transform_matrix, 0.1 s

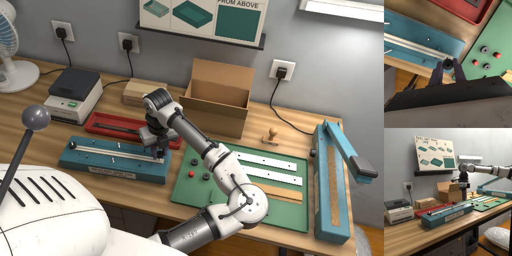R 673 10 101, -1 0 -100, 63 -77 -1, 25. Base. Camera 58 -219 945, 66 14 -74, 26 -97 5
matrix: 0.773 0.634 -0.009 0.673 0.634 -0.773 0.000 0.010 -0.007 -0.006 -1.000 0.101; gripper: 0.025
base: 0.000 0.000 0.000

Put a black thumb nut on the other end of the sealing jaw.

matrix: 0.773 0.635 -0.008 0.673 0.635 -0.773 -0.001 0.010 -0.007 -0.005 -1.000 0.096; gripper: 0.016
